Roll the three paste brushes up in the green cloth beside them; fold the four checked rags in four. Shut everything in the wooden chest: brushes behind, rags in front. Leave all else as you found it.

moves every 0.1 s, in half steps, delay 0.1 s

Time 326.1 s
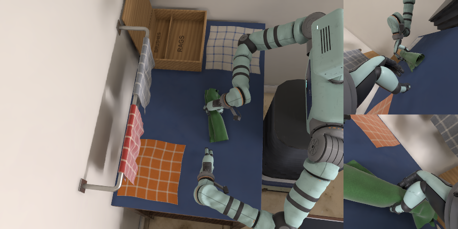C566 R515831393495600501401495512032t506504604i519547606m504552607e559801461 L510828340502588548497548412030t512482604i517440605m503439605e573800272

hold
Ri497485494
hold
hold
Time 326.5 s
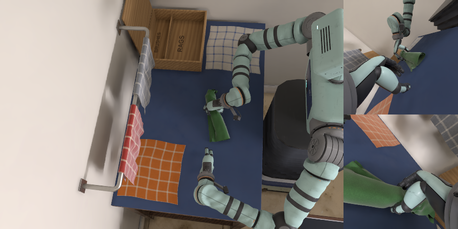C566 R515831393495600501401495512033t505504603i517548606m504553607e559801461 L510828340502588548497548412030t512482604i517440605m503439605e573800272

hold
hold
hold
hold
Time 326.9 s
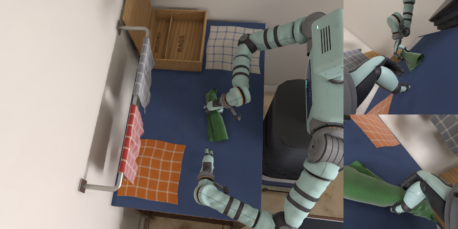C566 R515831393495600501401495512033t507504604i516549606m504552607e559801461 L510828340502588548497548412030t512482604i517440605m503439605e573800272

Rm500490496
hold
hold
hold
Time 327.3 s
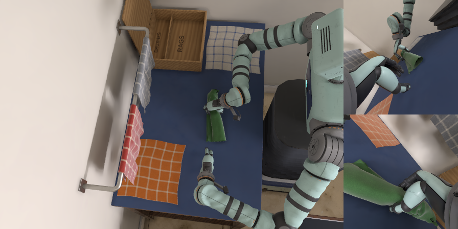C566 R515831393495600501401495512033t508504604i515549606m503551607e559801461 L510828340502588548497548412030t512482604i517440605m503439605e573800272

hold
hold
hold
hold
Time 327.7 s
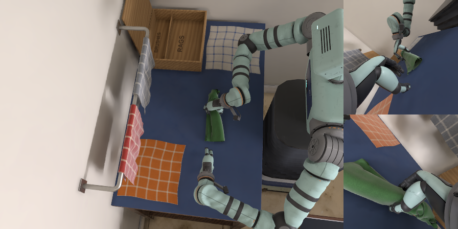C566 R515831393495600501401495512033t509504604i515549606m503551607e559801461 L510828340502588548497548412030t512482604i517440605m503439605e573800272

hold
hold
hold
hold
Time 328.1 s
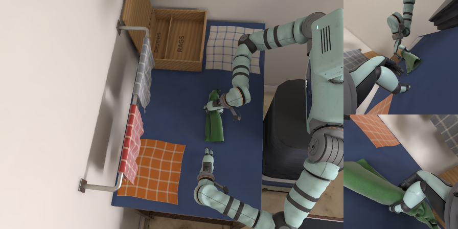C566 R515831393495600501401495512032t509504604i515548606m503551607e559801461 L510828340502588548497548412030t512482604i517440605m503439605e573800272

hold
hold
Rt505523498
hold
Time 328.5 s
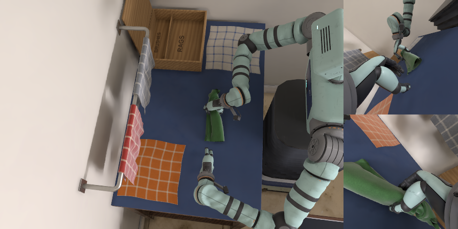C566 R515831393495600501401495512032t509504604i515549606m503551607e559801461 L510828340502588548497548412030t512482604i517440605m503439605e573800272

hold
hold
hold
hold
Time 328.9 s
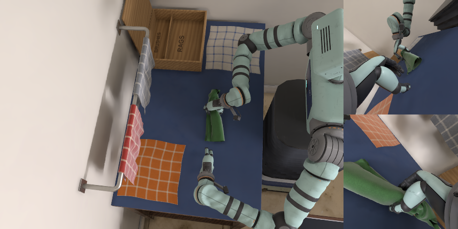C566 R515831393495600501401495512032t509504604i515548606m503551607e559801461 L510828340502588548497548412030t512482604i517440605m503439605e573800272

hold
hold
hold
hold
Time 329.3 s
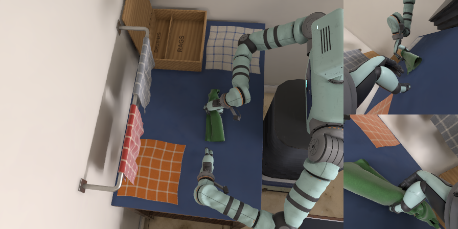C566 R515831393495600501401495512032t509504604i515548606m503551607e559801461 L510828340502588548497548412030t512482604i517440605m503439605e573800272

hold
hold
hold
hold
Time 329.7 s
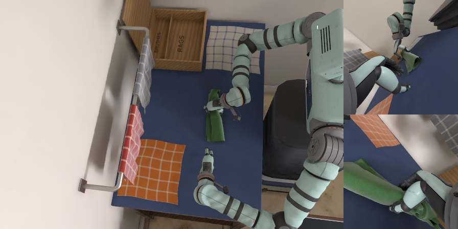C566 R515831393495600501401495512032t509504604i515548606m503551607e559801461 L510828340502588548497548412030t512482604i517440605m503439605e573800272

hold
hold
hold
hold
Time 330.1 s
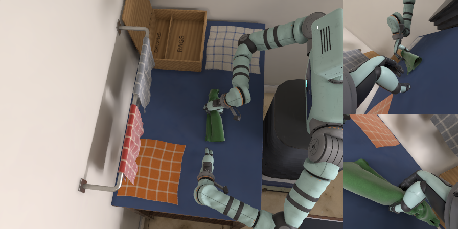C566 R515831393495600501401495512032t509504604i515548606m503551607e559801461 L510828340502588548497548412030t512482604i517440605m503439605e573800272

hold
hold
hold
hold
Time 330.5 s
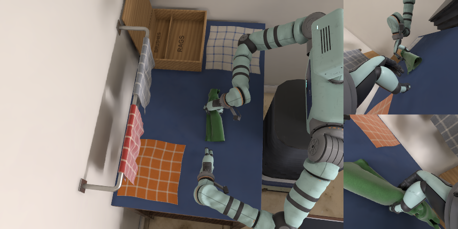C566 R515831393495600501401495512032t509504604i515548606m503551607e559801461 L510828340502588548497548412030t512482604i517440605m503439605e573800272

hold
hold
hold
hold
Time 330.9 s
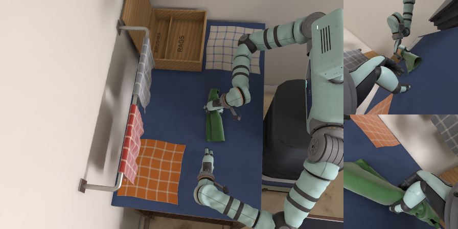C566 R515831393495600501401495512032t509504604i515548606m503551607e559801461 L510828340502588548497548412030t512482604i517440605m503439605e573800272

hold
hold
hold
hold
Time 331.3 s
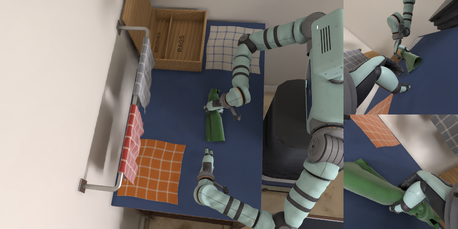C566 R515831393495600501401495512032t509504604i515548606m503551607e559801461 L510828340502588548497548412030t512482604i517440605m503439605e573800272

hold
hold
hold
hold
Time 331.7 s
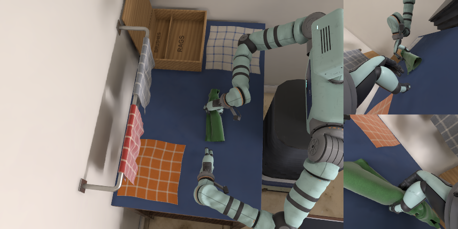C566 R515831393495600501401495512032t509504604i515548606m503551607e559801461 L510828340502588548497548412030t512482604i517440605m503439605e573800272

hold
hold
hold
hold
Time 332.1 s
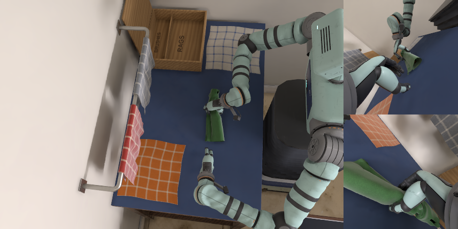C566 R515831393495600501401495512032t509504604i515548606m503551607e559801461 L510828340502588548497548412030t512482604i517440605m503439605e573800272

hold
hold
hold
hold
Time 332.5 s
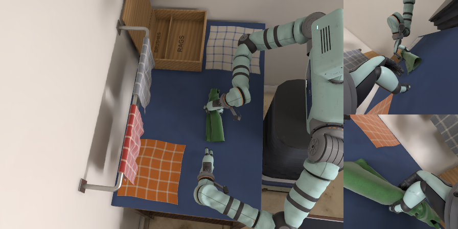C566 R515831393495600501401495512032t509504604i515548606m503551607e559801461 L510828340502588548497548412030t512482604i517440605m503439605e573800272

hold
hold
hold
hold
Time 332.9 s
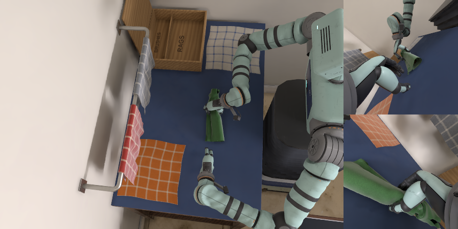C566 R515831393495600501401495512032t509504604i515548606m503550606e559801461 L510828340502588548497548412030t512482604i517440605m503439605e573800272

hold
hold
hold
hold
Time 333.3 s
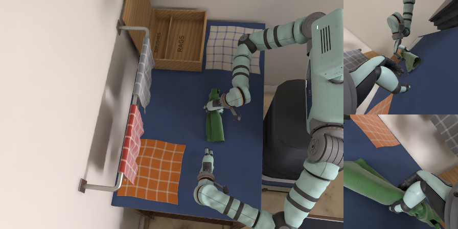C566 R515831393495600501401495512032t509504604i515548606m503550606e559801461 L510828340502588548497548412030t512482604i517440605m503439605e573800272

hold
hold
hold
hold
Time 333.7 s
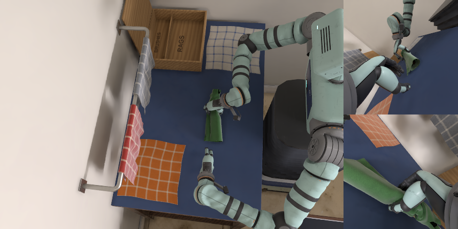C566 R515831393495600501401495512032t511504604i515548606m503550606e559801461 L510828340502588548497548412030t512482604i517440605m503439605e573800272

hold
hold
hold
hold
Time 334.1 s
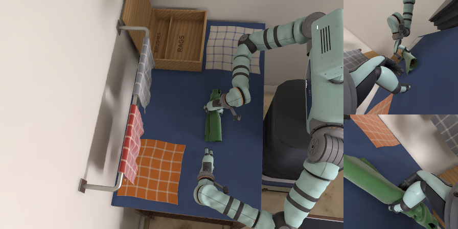C566 R515831393495600501401495512032t511504604i515549606m503550606e559801461 L510828340502588548497548412030t512482604i517440605m503439605e573800272

hold
hold
hold
hold
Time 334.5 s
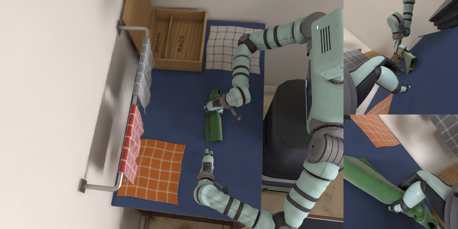C566 R515831393495600501401495512032t511504604i515548606m503550606e559801461 L510828340502588548497548412030t512482604i517440605m503439605e573800272

hold
hold
hold
hold
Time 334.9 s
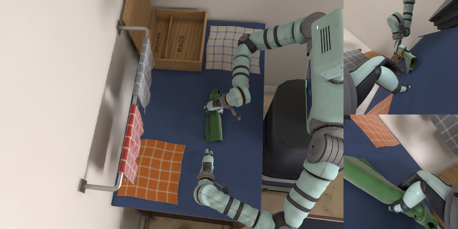C566 R515831393495600501401495512032t511504604i515548606m503550606e559801461 L510828340502588548497548412030t512482604i517440605m503439605e573800272

hold
hold
hold
hold
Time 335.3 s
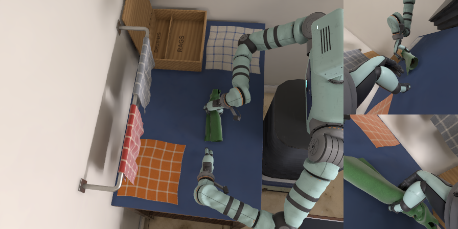C566 R515831393495600501401495512032t510504604i515548606m503550606e559801461 L510828340502588548497548412030t512482604i517440605m503439605e573800272

hold
hold
hold
hold
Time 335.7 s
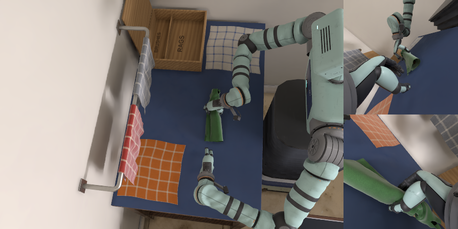C566 R515831393495600501401495512032t510504604i515548606m503550606e559801461 L510828340502588548497548412030t512482604i517440605m503439605e573800272

hold
hold
hold
hold
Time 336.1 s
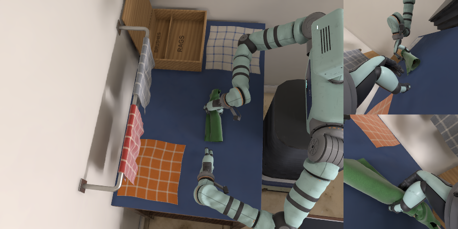C566 R515831393495600501401495512032t510504604i515548606m503550606e559801461 L510828340502588548497548412030t512482604i517440605m503439605e573800272

hold
hold
Ri501484494
hold
Rm501491496
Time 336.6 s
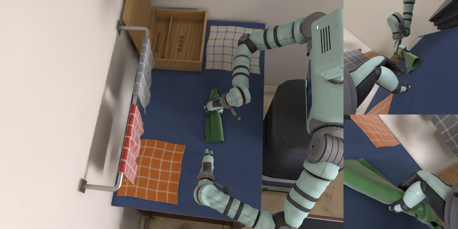C566 R515831393495600501401495512032t510505604i515548606m503550606e559801461 L510828340502588548497548412030t512482604i517440605m503439605e573800272

hold
hold
hold
hold
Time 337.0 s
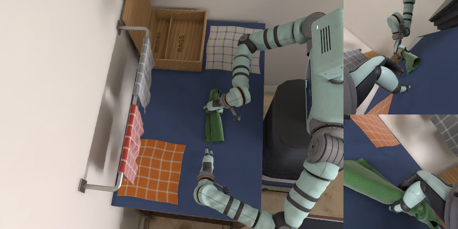C566 R515831393495600501401495512032t510505604i516548607m504550606e559801461 L510828340502588548497548412030t512482604i517440605m503439605e573800272

Rt504523498
hold
hold
hold
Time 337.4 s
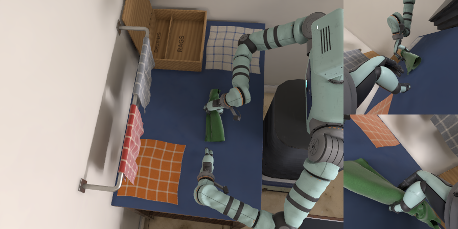C566 R515831393495600501401495512032t510504604i516548607m504550606e559801461 L510828340502588548497548412030t512482604i517440605m503439605e573800272

hold
hold
hold
hold
hold
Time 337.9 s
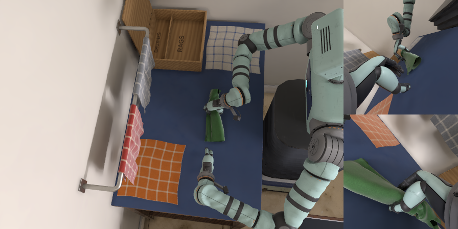C566 R515831393495600501401495512032t510504604i516548607m504550606e559801461 L510828340502588548497548412030t512482604i517440605m503439605e573800272

hold
hold
hold
hold
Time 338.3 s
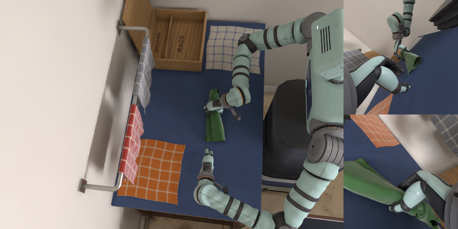C566 R515831393495600501401495512032t510504604i516548607m504550606e559801461 L510828340502588548497548412030t512482604i517440605m503439605e573800272

hold
hold
hold
hold
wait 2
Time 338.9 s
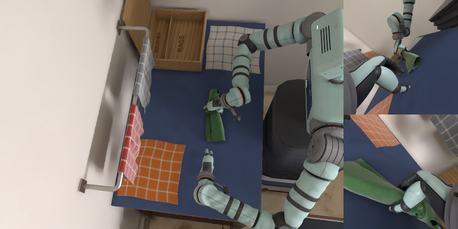C566 R515831393495600501401495512032t510504604i516548607m504550606e559801461 L510828340502588548497548412030t512482604i517440605m503439605e573800272

hold
hold
hold
hold
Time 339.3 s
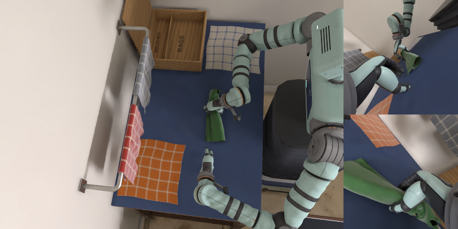C566 R515831393495600501401495512032t510504604i516548607m504550606e559801461 L510828340502588548497548412030t512482604i517440605m503439605e573800272

hold
hold
hold
hold
hold
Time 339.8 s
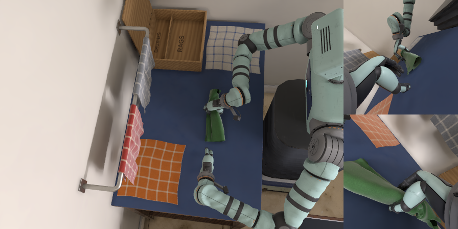C566 R515831393495600501401495512032t510504604i516548607m504550606e559801461 L510828340502588548497548412030t512482604i517440605m503439605e573800272

hold
hold
hold
hold
